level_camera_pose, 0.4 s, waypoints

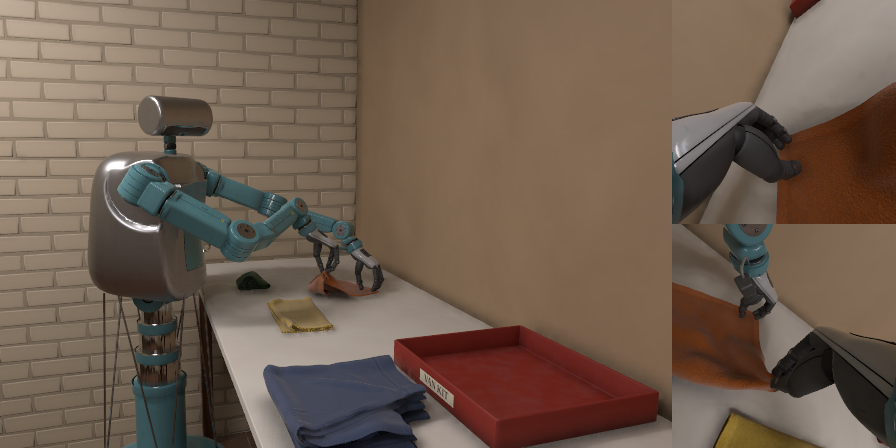R -31 407 1816, -1 100 0, 100 1 8, 1, tips 14 36 125, 21 51 126, 5 53 125. L 115 501 1947, 0 100 0, -89 0 45, 30, tips 15 -24 124, 21 -69 126, 4 -69 126. Base. Camera 520, 0 14 99, 100 -1 0
R492602704499600500600501508001t500500500i500500500m500500500 L529625737500600500411500545030t500500500i500500500m500500500 B500500500

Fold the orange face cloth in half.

R492602704499600500600501508000t505532485i498478489m499491496 L529627737500600500411500545030
